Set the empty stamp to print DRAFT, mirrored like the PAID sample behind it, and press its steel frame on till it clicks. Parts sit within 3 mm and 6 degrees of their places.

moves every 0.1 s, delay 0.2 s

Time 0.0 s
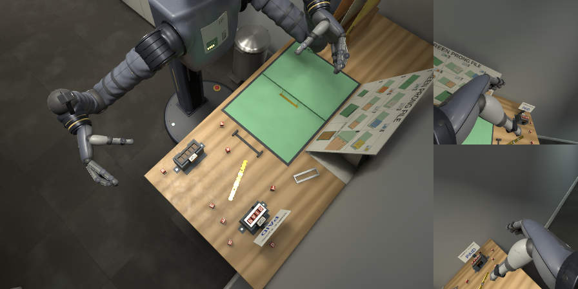C569 R435670303589539477475500403096t515488623i521606624m504606625r487607622l472604602e383720379 L570649370456535417411497546096t515512623i521394624m504394625r487393622l472396602e596706437

hold
R500498500 L500498500
R500493500e500494500 L500493500e500494500
R500487500e500487501 L500487500e500487501
R500481501e500481501 L500481501e500481501
R500477501e499478499 L500477501e500477499
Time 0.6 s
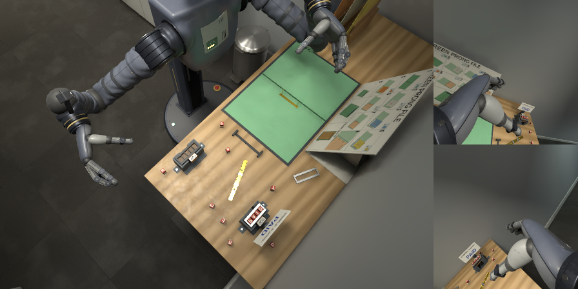C569 R435668303589539477475500403096t515488623i521606624m504606625r487607622l472604602e383719379 L570647369456535417411497546096t515512623i521394624m504394625r487393622l472396602e596704437

R500473500e499475496 L500473500e501473497
R500476500e499477497 L500475500e500475498
R500478500e500479499 L500479500e500479499
R500481500e500481501 L500481500e500482501
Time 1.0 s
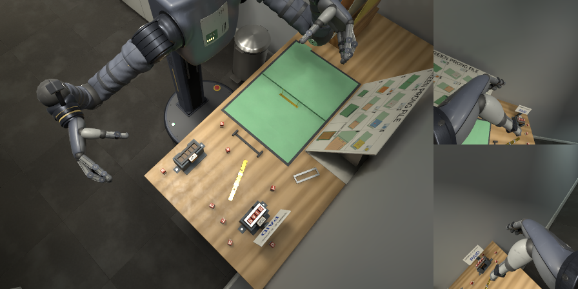C569 R435657303589539477475500403096t515488623i521606624m504606625r487607622l472604602e382710378 L570636370456535417411497546096t515512623i521394624m504394625r487393622l472396602e596695436

R500480500e500480501 L500481500e500481501
R500480500e500480501 L500480500e500480500
R500479500e500479500 L500479500e500479500
R500479500e500479500 L500479501e500479500
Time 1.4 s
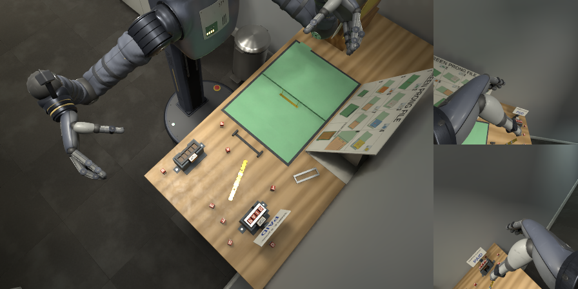C569 R435649303589539477475500403096t515488623i521606624m504606625r487607622l472604602e382701378 L570628370456535417411497546096t515512623i521394624m504394625r487393622l472396602e596686436

R500480500e500480500 L500480501e500480501
R500480501e500480500 L500480500e500480500
R500480501e500480500 L500480500e500481500
R500480500e500480500 L500480500e500481500
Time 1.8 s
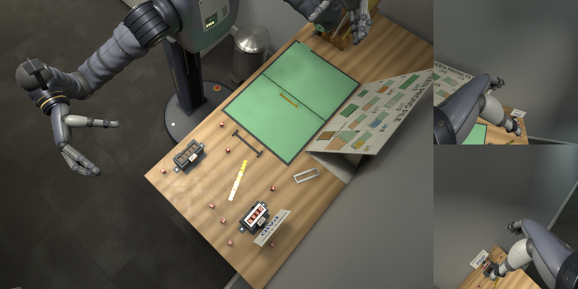C569 R435640303589539478475500403096t515488623i521606624m504606625r487607622l472604602e382692378 L570619370456535417411497546096t515512623i521394624m504394625r487393622l472396602e597677436

R500481500e501481500 L500481500e500481501
R500484500e501483503 L500484500e499484502
R500489500e502487505 L500490501e499490503
L500496501
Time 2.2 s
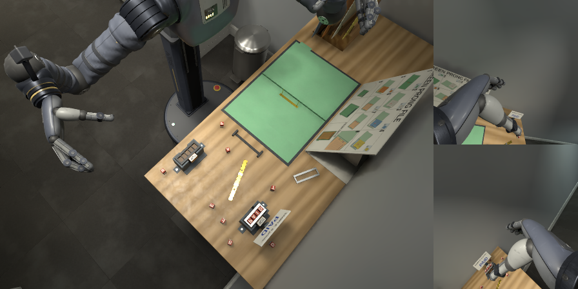C569 R435632303589539477475500403096t515488623i521606624m504606625r487607622l472604602e382683378 L570610370456535417411497546096t515512623i521394624m504394625r487393622l472396602e597668436

hold
hold
hold
hold
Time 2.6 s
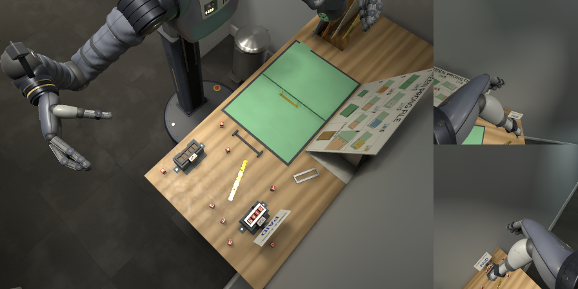C569 R435630303589539477475500403096t515488623i521606624m504606625r487607622l472604602e383680379 L570609370456535417411497546096t515512623i521394624m504394625r487393622l472396602e596666437

B501500500
B509500500
B524500500
L503501497 B539500500
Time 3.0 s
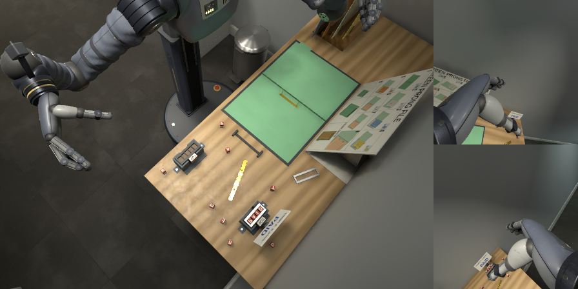C569 R435630303589539477475500403096t515488623i521606624m504606625r487607622l472604602e383680379 L570609370456535417411497546096t515512623i521394624m504394625r487393622l472396602e596666437

B550500500
B556500500
B558500500
R499499502 B553500500
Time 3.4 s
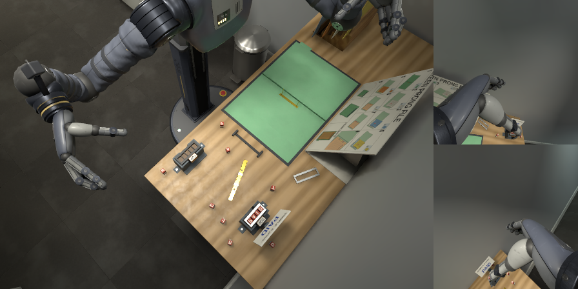C569 R447630290589539477475500403096t515488623i521606624m504606625r487607622l472604602e393680369 L582609357456535417411497546096t515512623i521394624m504394625r487393622l472396602e606666426

B544500501
B531500501
B516500500
hold
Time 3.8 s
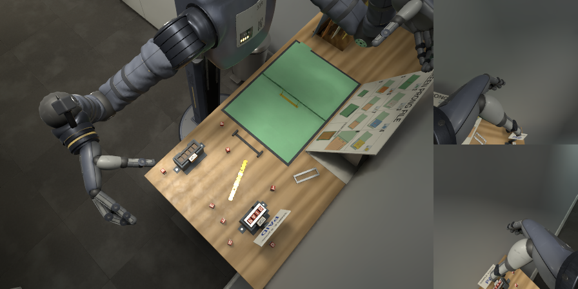C569 R462630275589539478476500403096t515488623i521606624m504606625r487607622l472604602e409680352 L597609341456535418411497546096t515512623i521394624m504394625r487393622l472396602e622666410

hold
hold
hold
hold
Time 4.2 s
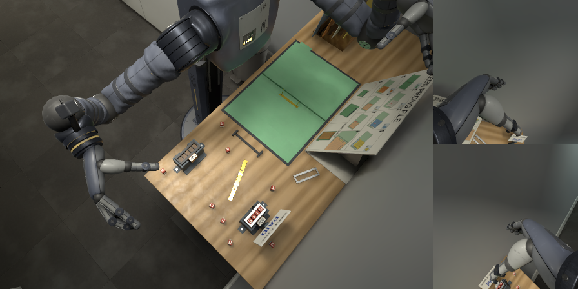C569 R463630274589539477475500403096t515488623i521606624m504606625r487607622l472604602e411680349 L597608341456535417411497546096t515512623i521394624m504394625r487393622l472396602e625666407

hold
Ri499500500m500490500r500497501
Ri497500500m500466493r500476499l501488505
Ri495500500m501445471r501442481l505457504
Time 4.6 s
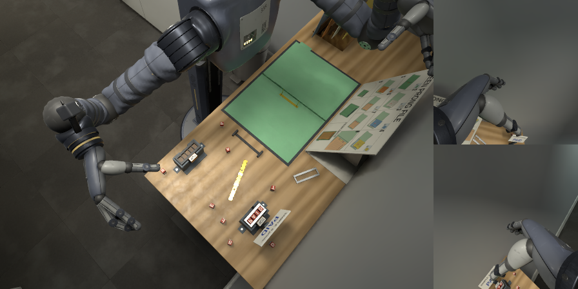C569 R463630273589539478475500403096t515488623i521606624m504606625r487607622l472604602e411680349 L598609340456535417411497546096t515512623i521394624m504394625r487393622l472396602e625666407

Ri495500500m502452457r502441455l507438480
Rm501474462r503464451l505451456
Rl503479459
Rm501498493
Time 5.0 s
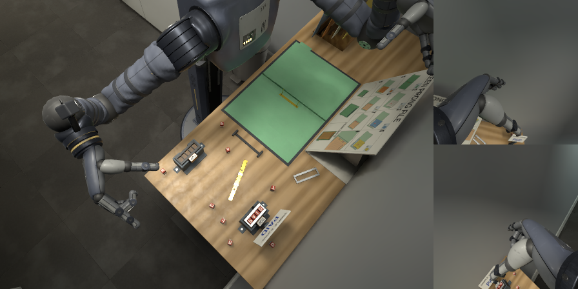C569 R463630274589539478475500403073t515488623i516605624m505547590r489543590l477547595e411680349 L598609340456535417411497546096t515512623i521394624m504394625r487393622l472396602e625666407

Rm501500495l500501492
Rr500500498
Rr500500498l500501497
R501500499501499499500t500503501i500492502r500500496
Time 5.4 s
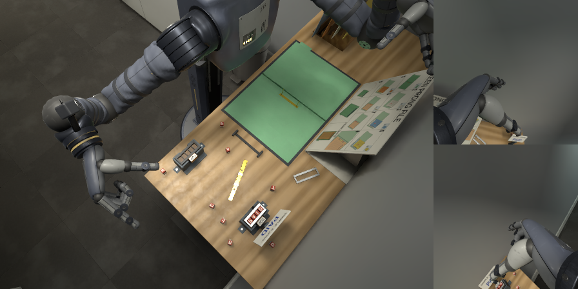C569 R463630274589539477475500403072t515488623i515605624m506543576r490540570l479538562e411680349 L598609340456535417411497546096t515512623i521394624m504394625r487393622l472396602e625666407

R503502495510495493500t500511502i500483502
R507505489520489485500t500511501i500484501
R511508484527486479500t500512500i500489500
R513509483529487476500t500510500i500490500
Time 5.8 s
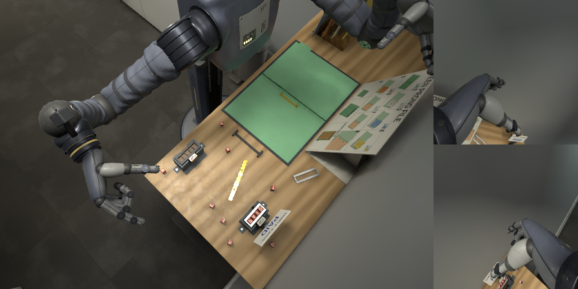C569 R464630273593534486481511402058t515495625i515593626m507544575r490540566l479539560e411679348 L598609340456535417411497546096t515512623i521394624m504394625r487393622l472396602e625666407

R515510483531489474500t500511500i500488500
R516511485532490473500t500512500i500489500
R516512485532493472500t500510500i500495500e506505495
R517514486533496472500t500510500i500496500
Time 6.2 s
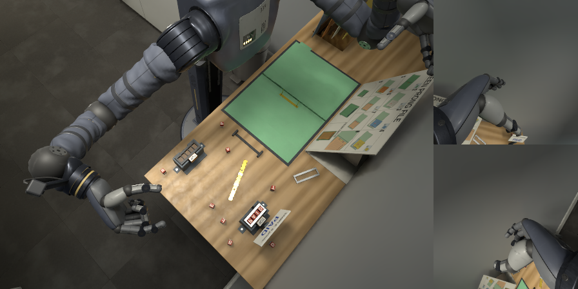C569 R470633266599498512511553416038t515508625i515578626m507544575r490540566l479539560e412677341 L598609340456535417411497546096t515512623i521394624m504394625r487393622l472396602e625666407

R517516486534499471500t500501500i500494499
R518516487534501471500t501516497i502479495m500500498r500501498l500500498
R518516489534503471500t500504500i500499500m499500500r500501500l501500500
R519516491535504471500t500514497i501491498m500500499r500500499l500500499e511522518
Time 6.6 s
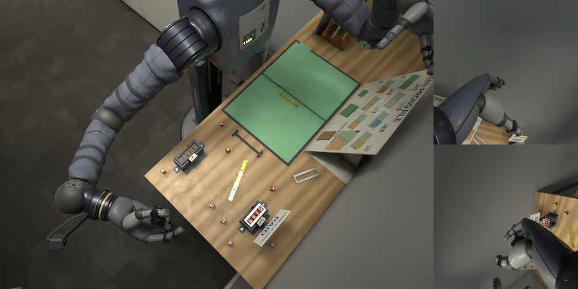C569 R477637260587451504544574450025t515517625i515571625m507544574r490540566l479539560e416682340 L598609340456535417411497546096t515512623i521394624m504394625r487393622l472396602e625666407

R518517492536506471500t499496501i499511502m500500501r500500501l500500501e509520521
R517517492536507472500e508516522
R517517493535508472500e505512521
R517517493534509472500
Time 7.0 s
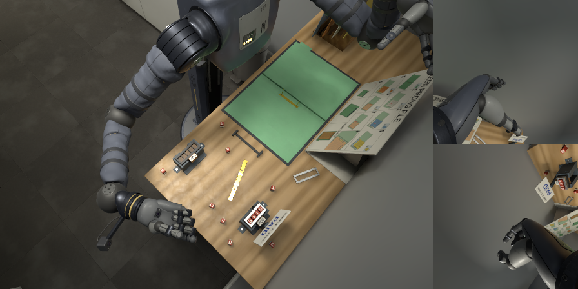C569 R484643254557426466574565483014t515526624i516567625m506544574r490540566l479539559e421691347 L598609340456535417411497546096t515512623i521394624m504394625r487393622l472396602e625666407

R516518494533510472500
R516517494532510471500
R515517494532510470500
R514517494532509471500
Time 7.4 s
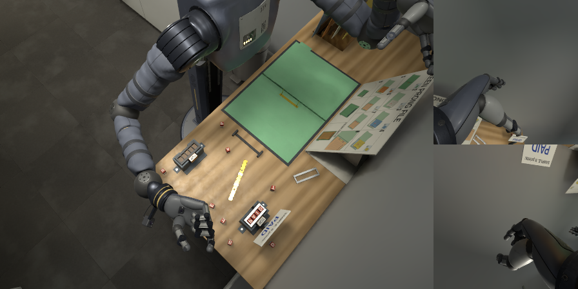C569 R489651249519436425594533496022t515522624i515573625m506544574r490541566l479539560e422695354 L598609340456535417411497546096t515512623i521394624m504394625r487393622l472396602e625666407

R512518494533509472500
R511518494534510473500
R511518494535510475500e502485466
R511518494537509477500e505485464
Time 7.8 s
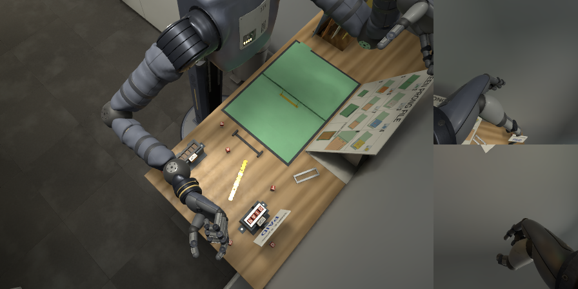C569 R494660246487477403599493489022t515521624i515573625m506544574r490541566l479539560e419689349 L598609340456535417411497546096t515512623i521394624m504394625r487393622l472396602e625666407

R511518494539507478500
R510519494540506479500
R509519494540505480500
R509520493541504480500
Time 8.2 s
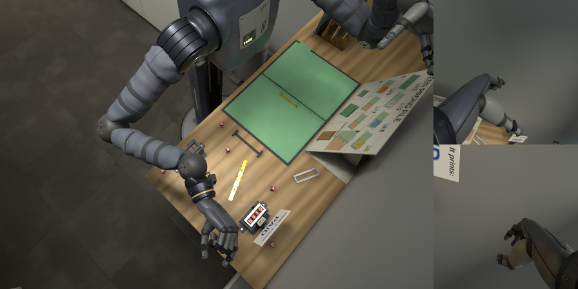C569 R499670243478536409590471467022t515521624i515573625m506544574r490541566l479539560e420683334 L598609340456535417411497546096t515512623i521394624m504394625r487393622l472396602e625666407

R510522493542503479500
R511523493542502479500
R512525493542501479500
R512527492541500478500
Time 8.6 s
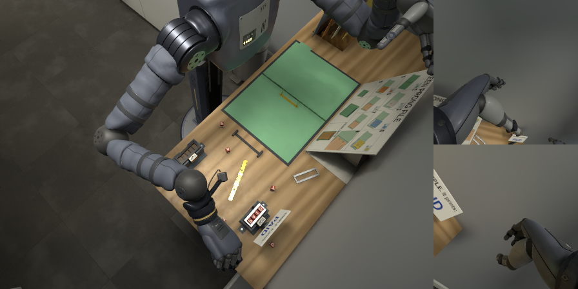C569 R503682242493585448578472443022t515521624i515573625m506544574r490541566l479539560e424675321 L598609340456535417411497546096t515512623i521394624m504394625r487393622l472396602e625666407

R514530492540499477500e524510486
R517533492538498477500e533519487
R521537491536498477500e543523487
R524540490533498478500
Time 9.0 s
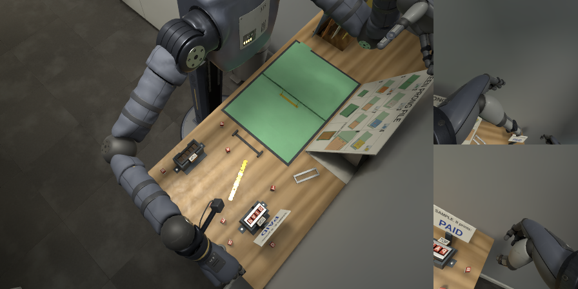C569 R510694240524597505571486431022t515521624i515573625m506544574r490541566l479539560e431673313 L598609340456535417411497546096t515512623i521394624m504394625r487393622l472396602e625666407

R527541492528498481500
R528541494524498485500
R529540497518498488500
R530538501513499491500
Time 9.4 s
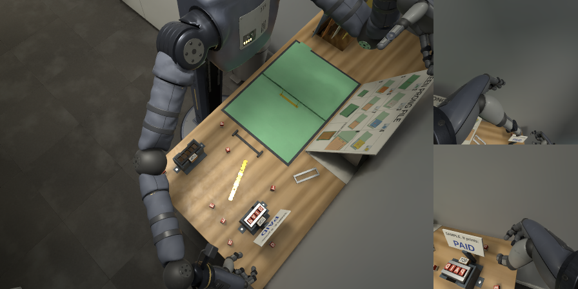C569 R521710238550573546571496429022t515521624i515573625m506544574r490541566l479539560e451682307 L598609340456535417411497546096t515512623i521394624m504394625r487393622l472396602e625665407

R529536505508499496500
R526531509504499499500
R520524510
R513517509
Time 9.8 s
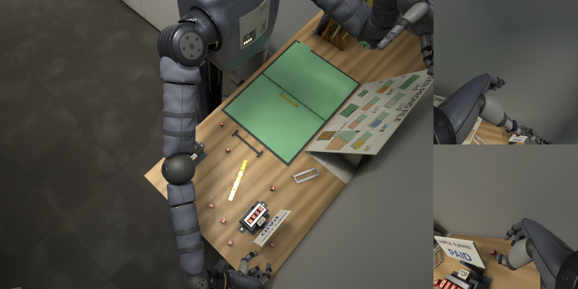C569 R534725239556558559573500431022t515521624i515573625m506544574r490541566l479539560e472681301 L598609340456535417411497546096t515512623i521394624m504394625r487393622l472396602e625665407

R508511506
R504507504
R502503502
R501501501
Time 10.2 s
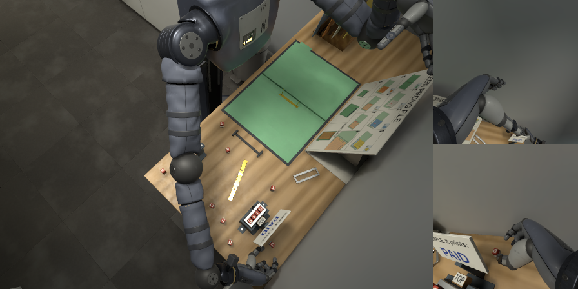C569 R540731242556558560573500431022t515521624i515573625m506544574r490541566l479539560e477683302 L598609340456535417411497546096t515512623i521394624m504394625r487393622l472396602e625666407

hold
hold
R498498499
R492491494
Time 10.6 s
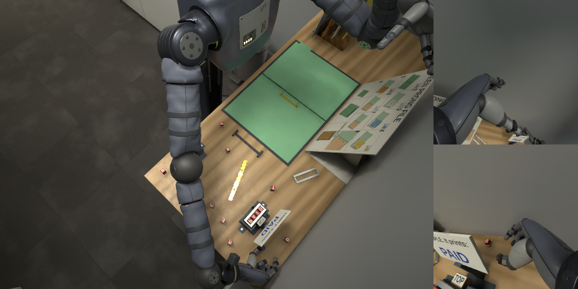C569 R540732243556558559573500431022t515521624i515573625m506544574r490541566l479539560e477684303 L598609340456535417411497546096t515512623i521394624m504394625r487393622l472396602e625666407

R484481489
R475471488
R469463492500499499500
R465461503500498499500
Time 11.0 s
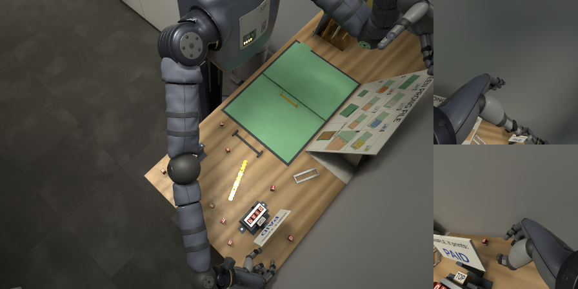C569 R536727240556558559572500431022t515521624i515573625m506544574r490541566l479539560e475682301 L598609340456535417411497546096t515512623i521394624m504394625r487393622l472396602e625666407

R465460513500497500500
R467462522501497500500
R470463528501496500500e454503517
R473467531e457501517
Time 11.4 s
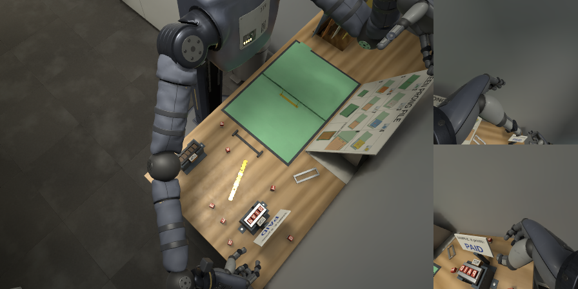C569 R521710242554558561574500433022t515521624i515573625m506544574r490541566l479539560e461682304 L598609340456535417411497546096t515512623i521394624m504394625r487393622l472396602e625666407

R476470530500497499500e463499518
R479474527500497499500
R483479522501497500500
R491488513501498500500
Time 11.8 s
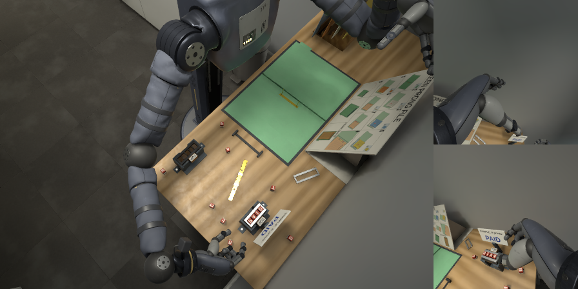C569 R510696255552558563577500436022t515521624i515573625m506544574r490541566l479539560e443683312 L598609340456535417411497546096t515512623i521394624m504394625r487393622l472396602e625666407

R497496504
R500500500
hold
hold
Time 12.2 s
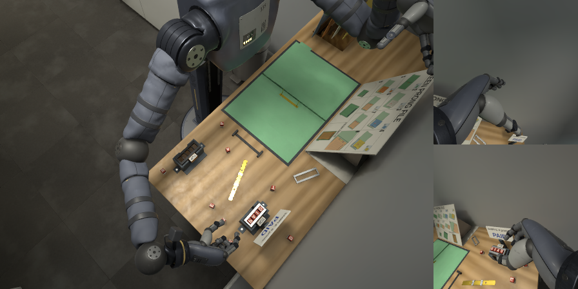C569 R507692260551558564578500438022t515521624i515573625m506544574r490541566l479539560e437683316 L598609340456535417411497546096t515512623i521394624m504394625r487393622l472396602e625666407

R500495500e500496500 L500495501e500495500
R500488500e500488500 L500487501e500488500
R500480500e500480500 L500480500e500480499
R500474501e499477499 L500475500e500475498
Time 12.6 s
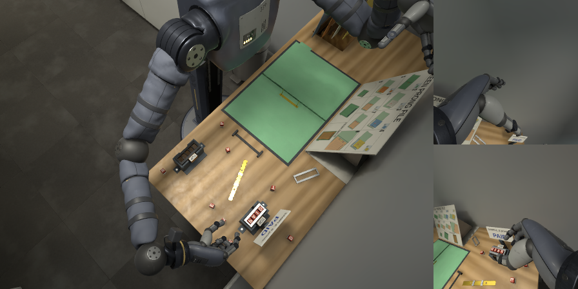C569 R507690260551557564578500438022t515521624i515573625m506544574r490541566l479539560e437682315 L598607340456535417411497546096t515512623i521394624m504394625r487393622l472396602e625665407

R500474501e499477499 L500474501e501474498
R500477500e500479500 L500477501e501477499
R500479500e500480500 L500480500e500479500
R500480500e500480500 L500481500e500481500
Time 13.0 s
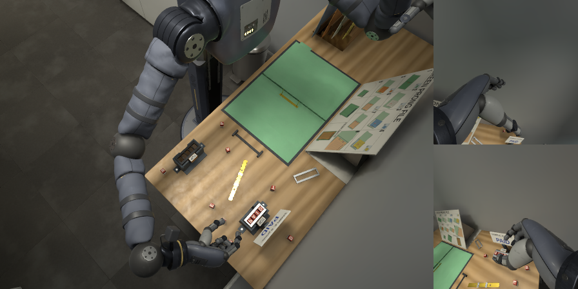C569 R507680260551557564578500438022t515521624i515573625m506544574r490541566l479539560e436673315 L598597340456535417411497546096t515512623i521394624m504394625r487393622l472396602e625655407

R500483500e500481501 L500483500e499483501
R500490500e501485501 L500489500e499489503
hold
hold
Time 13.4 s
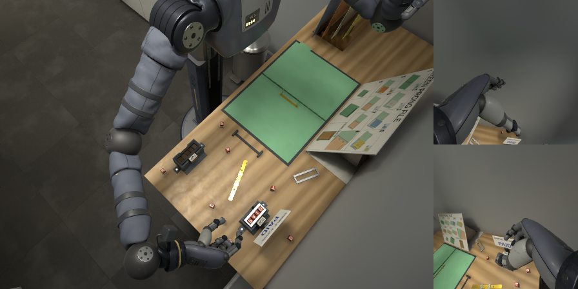C569 R507672260551557564578500438022t515521624i515573625m506544574r490541566l479539560e436664315 L598589340456535417411497546096t515512623i521394624m504394625r487393622l472396602e625646407

L500500500
hold
hold
B499500497
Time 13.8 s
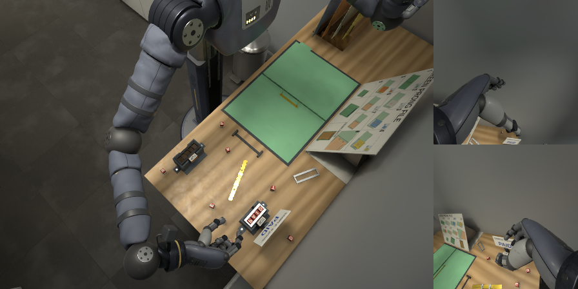C569 R507672260551557564578500438022t515521624i515573625m506544574r490541566l479539560e437663315 L598589340456535417411497546096t515512623i521394624m504394625r487393622l472396602e625646407

B498500489
B496500477
R498500500 B493500464
R497500500 L497499499 B491500453
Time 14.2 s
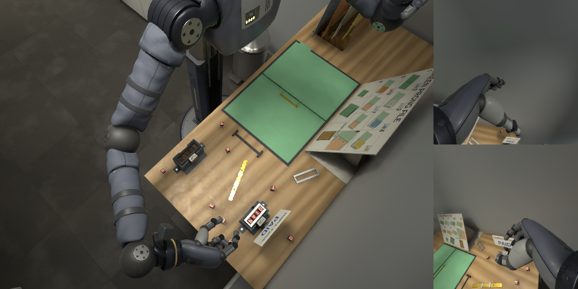C569 R504672260552557563577500437022t515521624i515573625m506544574r490541566l479539560e435663316 L596589339454535418412497548096t515512623i521394624m504394625r487393622l472396602e624646406

B489501443
R498499501 B488501435
B486501429
R499499501 B486501425
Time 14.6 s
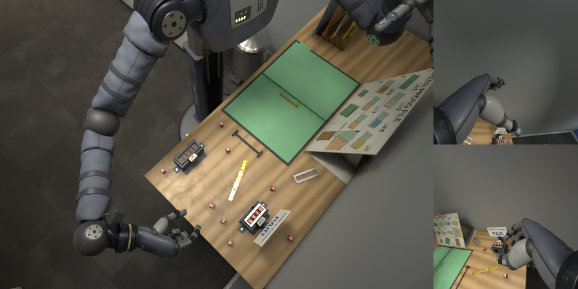C569 R477672265561557555567500426022t515521624i515573625m506544574r490541566l479539560e420663329 L580589329443535426420497560096t515512623i521394624m504394625r487393622l472396602e619645394

L500500501 B485501422
B485501421
B485501423
B486501426
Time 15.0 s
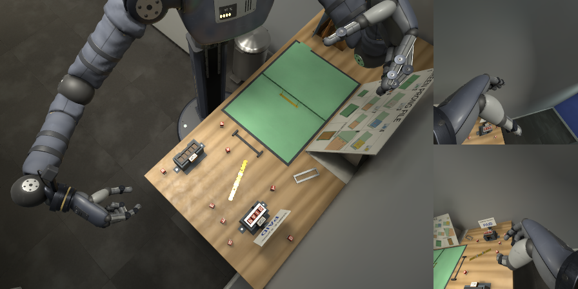C569 R439672281571557540549500413022t515521624i515573625m506544574r490541566l479539560e398663355 L554589320428535441436497577096t515512623i521394624m504394625r487393622l472396602e607645374

B487501431
B488501438
B490501447
B492501457
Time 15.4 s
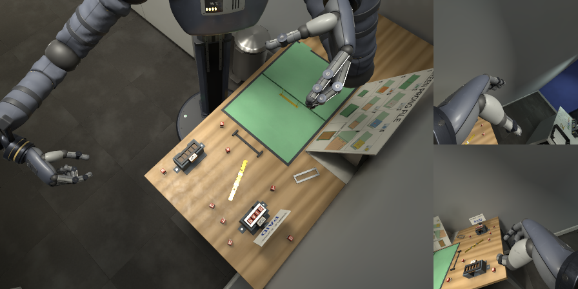C569 R406672303578557524529500404022t515521624i515573625m506544574r490541566l479539560e383663386 L527589317417535458454497589096t515512623i521394624m504394625r487393622l472396602e590646358

R502500499 B494500468
L502500499 B496500480
B498500492
R502499498 L503500499
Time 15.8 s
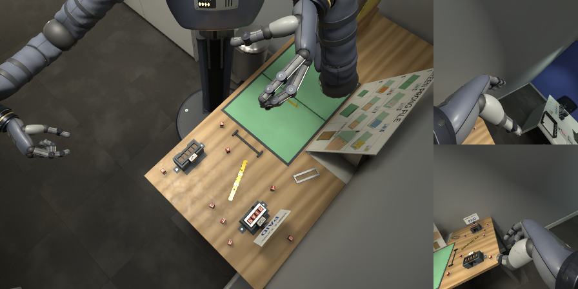C569 R391672319581557514517500401022t515521624i515573625m506544574r490541566l479539560e377663405 L513589317412535468464497593096t515512623i521394624m504394625r487393622l472396602e578646350

hold
hold
hold
hold
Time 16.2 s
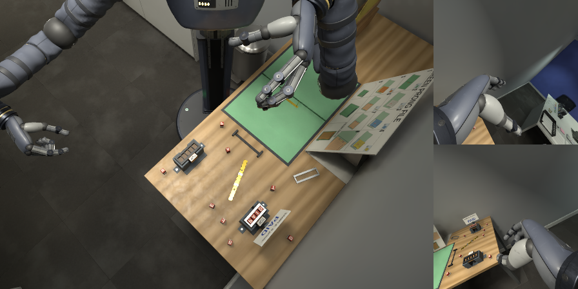C569 R391672319581557514517500401022t515521624i515573625m506544574r490541566l479539560e376663407 L513589317412535468465497594096t515512623i521394624m504394625r487393622l472396602e577645349

Lm500501500
Li498500500m500515500r500508501l500501501
Li496500500m500547485r500538496l502520507
Li495500500m501555465r502563471l505552498
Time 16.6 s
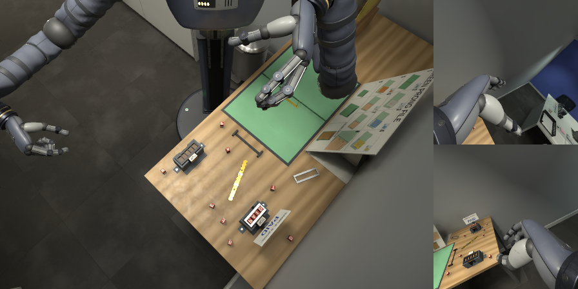C569 R391672319581557514517500401022t515521624i515573625m506544574r490541566l479539560e376663407 L512589317412535468465497594096t515512623i521394624m504395625r487393622l472396602e577646349

Lm502541453r502553451l507562471
Li498500500m502517465r502525452l505540452
Ll502513464
Lr501500491l500500483
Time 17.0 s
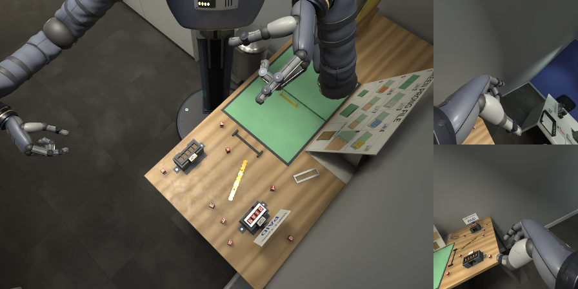C569 R391672319581557514517500401022t515521624i515573625m506544574r490541566l479539560e376663407 L512589317412535468465497594072t515512623i516396624m505455584r489459583l478458588e577646349

hold
L505508498500498499500t500492501i500508501r500500499l500499497e513503506
L513524496501495498500t500488501i500511501e528512516
L521538494501493498500t500487501i500512501e530524525
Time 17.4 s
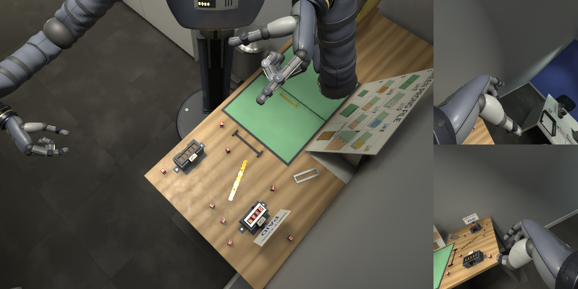C569 R391672319581557514517500401022t515521624i515573625m506544574r490541566l479539560e376663407 L513589317412535468465497594071t515512623i515395624m506457575r490460567l478462561e577645349

L526544492501492497500t500487500i500513500
L527546491501491497500t500487500i500514500
L526547491502490497500t500487500i500512500
L525548491502490496500t500488500i500513500
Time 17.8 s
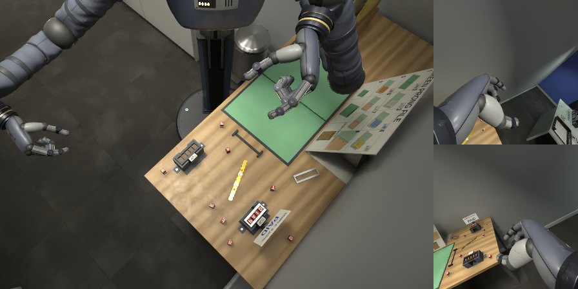C569 R391672319581557514517500401022t515521624i515573625m506544574r490541566l479539560e376663407 L522605314417539459455498589046t515495624i515413625m506457575r490460567l478461560e589654359

L525547491502491496500t500490500i500512500
L526547491502491497500t500491500i500510500e509528540
L526548490502490497500t500492500i500504500
L526548490502490497500t500498499i500504499m500500499r500500499
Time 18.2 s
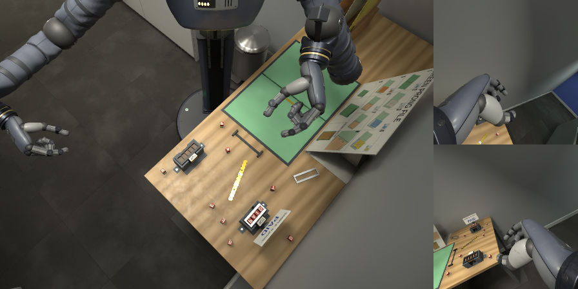C569 R391672319581557514517500401022t515521624i515573625m506544574r490541566l479539560e376663407 L533626309426544450443498582023t515481624i516429625m506457575r490460567l478461560e597667375

L525547491502490497500t501483495i502520494m500500497r500500497l501500498
L525547491502490497500t500496499i500504499m500499500r500500499l501500500
L526547491502491497500t501482495i502514495m500500498r500499498l501500498e504510532
L526548490503491497500t499506502i498490503m500500501r500500501l500500501e503508529
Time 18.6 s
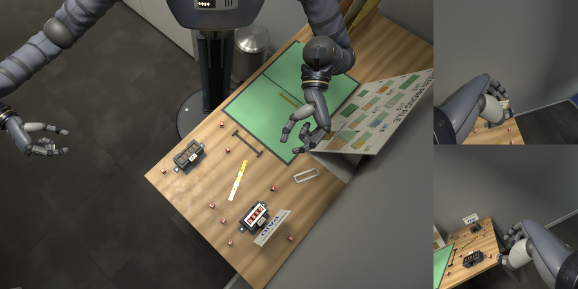C569 R391672319581557514517500401022t515521624i515573625m506544574r490541566l479539560e376663407 L544646304436549441432498573004t516469622i516442622m506457573r490460565l479461559e600677392

L525548490503490497500m500500501e499508524
L524548489503490497500t499511503
L523548488503490497500r500500501
L521548486503490498500
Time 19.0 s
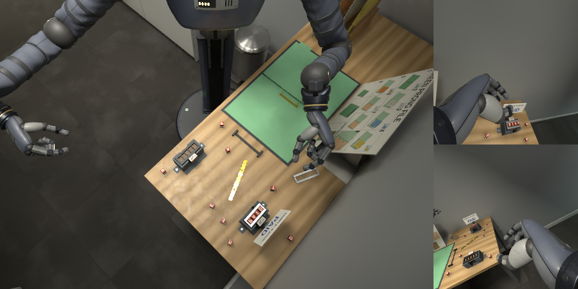C569 R391672319581557514517500401022t515521624i515573625m506544574r490541566l479539560e376663407 L556667300447554435422499563010t515471623i515435625m507456574r490460566l479461559e601681404

L519548484503490498500i500499500e486509505
L518548481503491498500e484508499
L515547479503491498500e480510493
L512547476503491498500e476510487
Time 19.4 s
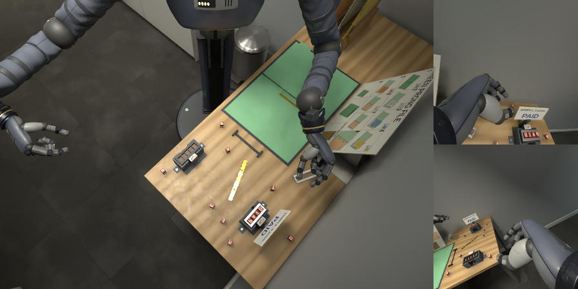C569 R391672319581557514517500401022t515521624i515573625m506544574r490541566l479539560e376663407 L565688293458559431414499551014t515474624i515433625m507456574r490460566l478461560e596685409

L508546473503491498500e474508481
L505545472502493498500e476505479
L503541472e479502478
L500536473e481500478
